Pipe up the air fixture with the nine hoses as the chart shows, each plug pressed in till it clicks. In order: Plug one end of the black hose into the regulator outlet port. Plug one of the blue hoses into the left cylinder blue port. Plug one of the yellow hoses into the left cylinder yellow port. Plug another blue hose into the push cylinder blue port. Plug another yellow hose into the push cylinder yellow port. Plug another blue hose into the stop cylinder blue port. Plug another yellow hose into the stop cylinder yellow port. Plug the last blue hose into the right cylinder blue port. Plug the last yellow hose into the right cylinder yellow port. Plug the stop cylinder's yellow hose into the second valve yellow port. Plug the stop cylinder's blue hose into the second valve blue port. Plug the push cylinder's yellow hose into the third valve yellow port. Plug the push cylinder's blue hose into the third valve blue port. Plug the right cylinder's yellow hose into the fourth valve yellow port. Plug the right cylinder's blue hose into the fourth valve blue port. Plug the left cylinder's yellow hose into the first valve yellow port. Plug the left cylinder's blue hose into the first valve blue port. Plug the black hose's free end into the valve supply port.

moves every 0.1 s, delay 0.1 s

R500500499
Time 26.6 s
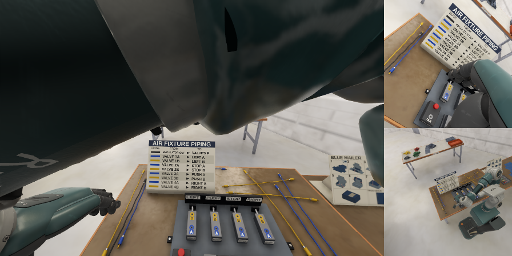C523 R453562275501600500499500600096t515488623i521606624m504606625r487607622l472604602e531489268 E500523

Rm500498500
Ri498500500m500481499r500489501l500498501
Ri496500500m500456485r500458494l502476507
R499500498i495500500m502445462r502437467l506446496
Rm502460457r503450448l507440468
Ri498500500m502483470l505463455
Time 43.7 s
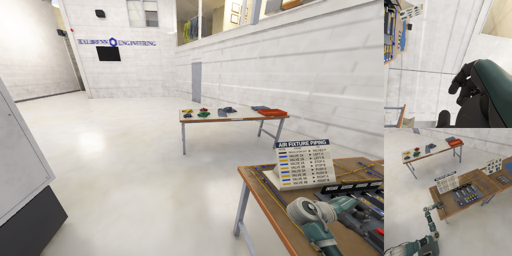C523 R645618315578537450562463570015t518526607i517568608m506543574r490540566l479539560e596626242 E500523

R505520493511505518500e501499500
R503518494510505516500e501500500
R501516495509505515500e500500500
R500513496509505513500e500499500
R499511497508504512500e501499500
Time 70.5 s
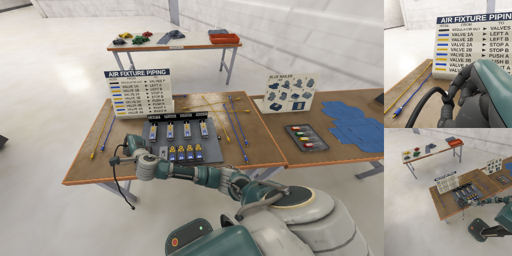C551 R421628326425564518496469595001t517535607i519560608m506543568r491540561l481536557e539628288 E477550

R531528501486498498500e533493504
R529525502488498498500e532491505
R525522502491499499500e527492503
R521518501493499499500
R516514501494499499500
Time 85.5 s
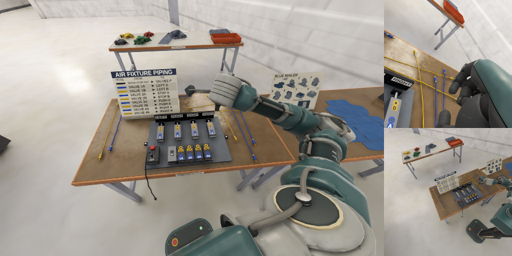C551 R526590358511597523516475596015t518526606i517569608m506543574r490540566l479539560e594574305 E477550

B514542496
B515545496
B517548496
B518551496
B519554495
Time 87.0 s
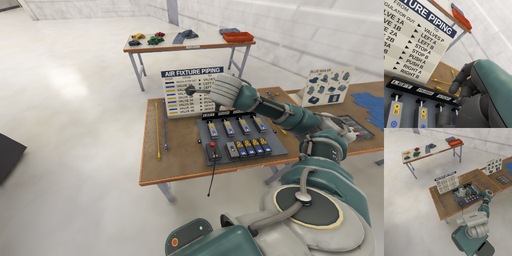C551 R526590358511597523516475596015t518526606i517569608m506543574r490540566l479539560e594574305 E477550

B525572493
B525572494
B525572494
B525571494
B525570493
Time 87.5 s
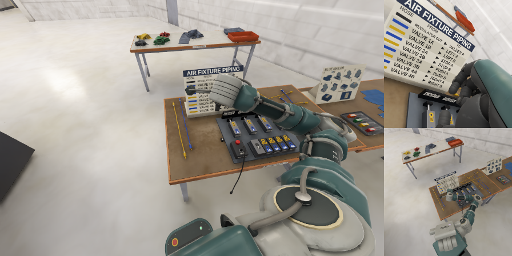C551 R526590358511597523516475596015t518526606i517569608m506543574r490540566l479539560e594574305 E477550

B524570493
B524569494
B524568494
B523566494
B522564494
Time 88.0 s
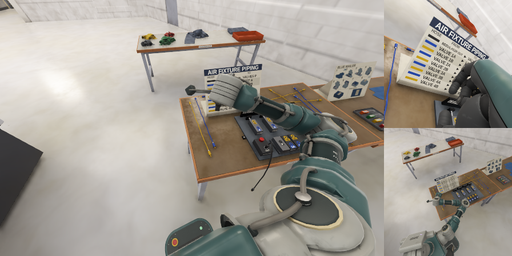C551 R526590358511597523516475596015t518526606i517569608m506543574r490540566l479539560e595574305 E477550

B522562495
B521561495
B520558495
B519555495
B519553495
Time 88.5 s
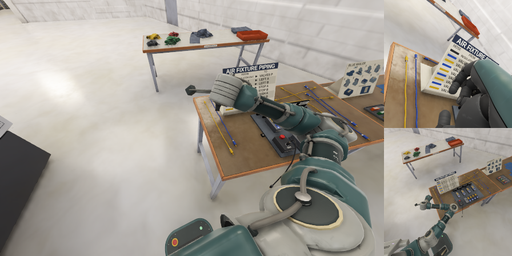C551 R527590358511597523516475596015t518526606i517569608m506543574r490540566l479539560e595574305 E477550

B518550495
B516547495
B515543496
B514540497
B512536497
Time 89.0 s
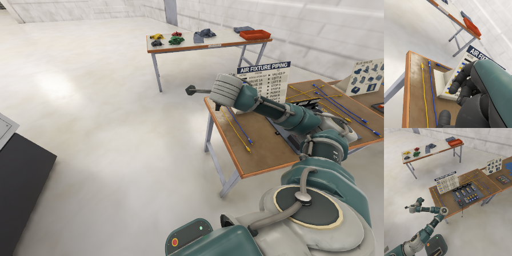C551 R527590358511597523516475596015t518526606i517569608m506543574r490540566l479539560e595574305 E477550

B511532497
B510528497
B509525498
B507521498
B506517498
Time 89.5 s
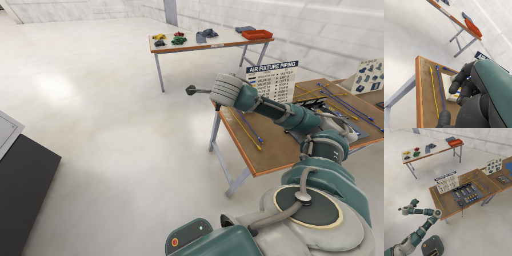C551 R527590358511597523516475596015t518526606i517569608m506543574r490540566l479539560e595574305 E477550

B504513499
B503508499
B501504500
hold
hold
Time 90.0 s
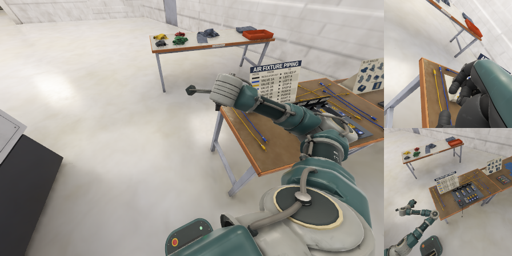C551 R527590358511597523516475596015t518526606i517569608m506543574r490540566l479539560e595574305 E477550

hold
hold
R517508504498506498500
R536517510495512496500
R545521512494514495500
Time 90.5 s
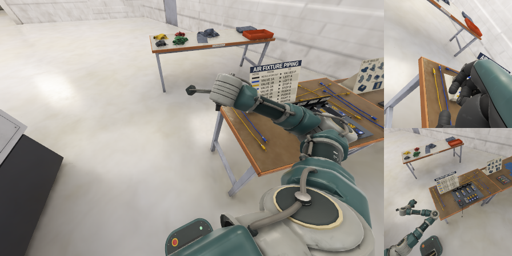C551 R529592359513597521519476595015t518526606i517569608m506543574r490540566l479539560e596574304 E477550

R544521512494514495500
R542520512494514496500
R542520512494514496500
R543520511495514495500
R544521511495514495500
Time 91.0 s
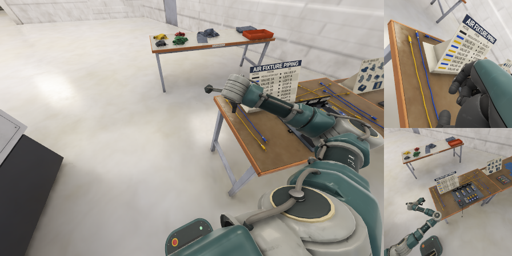C551 R553604366524597505542485590015t518526606i517569608m506543574r490540566l479539560e602570298 E477550

R544521512494515495500
R544521512494515495500
R543521512494514495500
R543521512494514495500e494505506
R543520512494514495500
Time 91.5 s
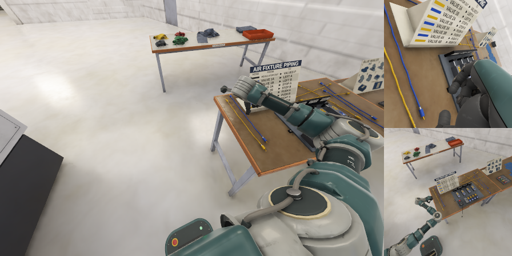C551 R578615373532594486564490577015t518526606i517569608m506543574r490540566l479539560e602572297 E477550

R543520512495514494500
R542523510495514495500
R542525506495513496500
R538529497497510499500
R531533487499507502500
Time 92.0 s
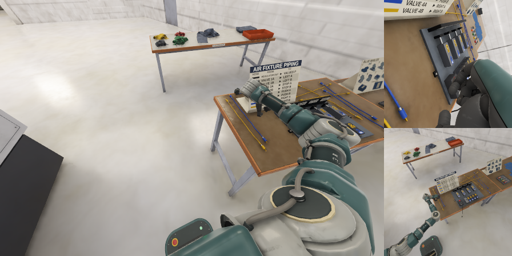C551 R601628379533588466581492558015t518526606i517569608m506543574r490540566l479539560e596577302 E477550

R524536478501503504500
R519537473501501504500
R514539473498500503500
R511541477495501501500
R508540483491501497500
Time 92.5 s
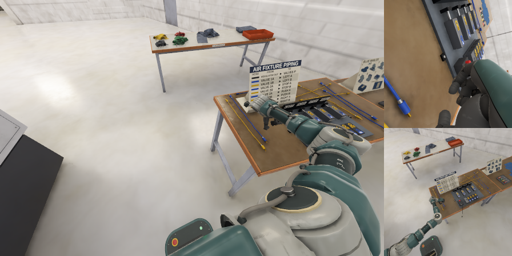C551 R614648369526589462585498553015t518526606i517569608m506543574r490540566l479539560e600579296 E477550

R505535488488501494500e478523514
R501520494491500495500
hold
R500499497500500499500
hold
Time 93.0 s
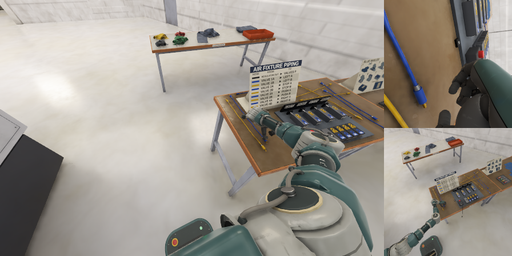C551 R617662363530581449585500552015t518526606i517569608m506543574r490540566l479539560e594587298 E477550

hold
R500504502496500497500
R500510505492500493500
R499518506491500492500
R499521504492500493500
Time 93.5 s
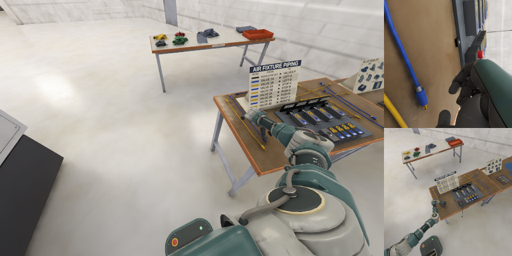C551 R617665364534576445586499552015t518526606i517569608m506543574r490540566l479539560e588590302 E477550

R499514500
R499503498499499498500
hold
R500499497
hold
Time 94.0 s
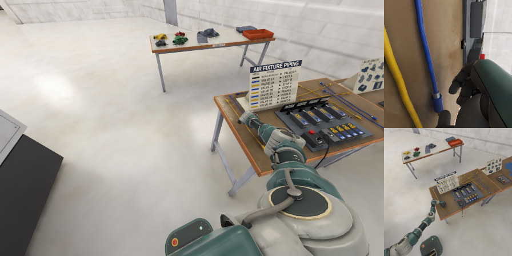C551 R618670365539569440585497552015t518526606i517569608m506543574r490540566l479539560e578595307 E477550

hold
hold
R498499498
hold
hold
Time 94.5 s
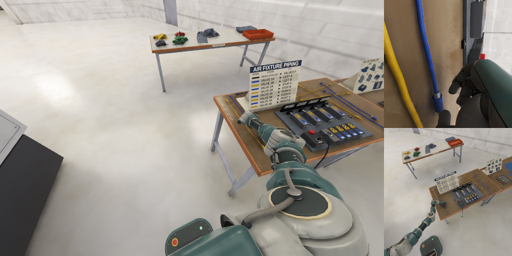C551 R618671365539570440585497552015t518526606i517569608m506543574r490540566l479539560e578595307 E477550

hold
R499504499
R498510499
R498510499
R499507498500500500500
hold
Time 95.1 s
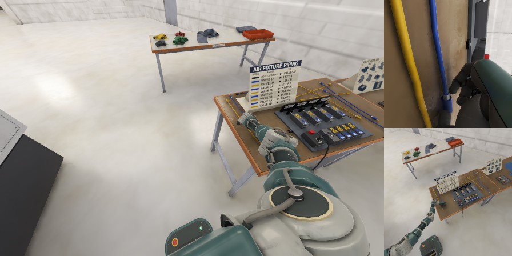C551 R617674366539569440585497552015t517526606i517569608m506543574r490540566l479539560e573597309 E477550

R499502497
Ri500499500
Rt502499501
Rt502502501i501497500
Rt502504501i501495500
R499502497
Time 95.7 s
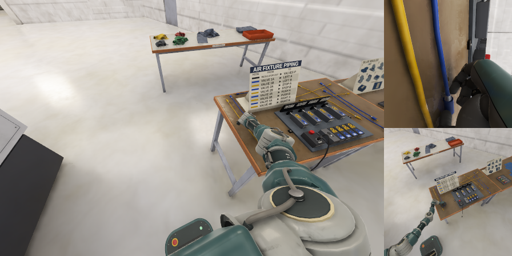C551 R618674366539570440585497552015t516526606i517568608m506543574r490540566l479539560e572598310 E477550

Ri501495500
Rt502503500i501495500
hold
Rt501503500i500495500
Ri500495500
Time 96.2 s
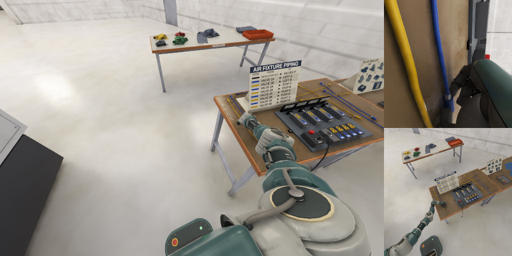C551 R618674367539570440585497552008t516530606i518563608m506543574r490540566l479539560e572598310 E477550

Rt501503500
Rt502503500i501495500
R498501496t502500500i500499500
Rt503508496i502491496m500500499r500500499l500500499
Rt503518490i503482490m500500497r500500497l500500497
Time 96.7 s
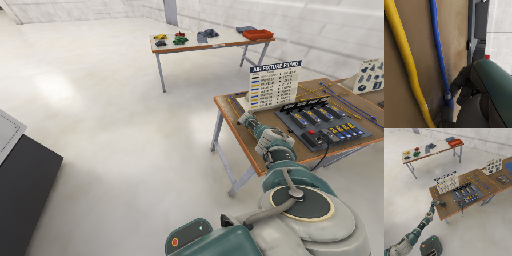C551 R618674367539570440585497552004t516533606i518560608m506543574r490540566l479539560e572597310 E477550

Rt504524485i505477485l501500497
Rt504524484m500500497r500500497
R498501497t505525484i504478485m500500497r500500497l501501498
Rm500500497l500500498
Rt505525483i505477484m500500497r500500497l500500498
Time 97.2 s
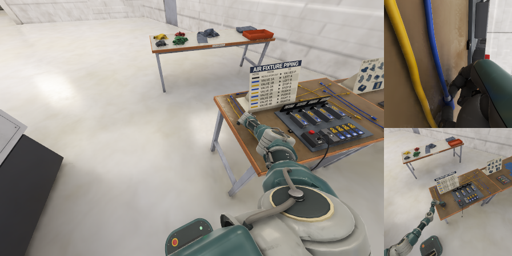C551 R618674366539569440585497552002t516534607i519559607m506543570r490540562l479539556e572597310 E477550

Rm500500497l502497502
hold
hold
hold
hold
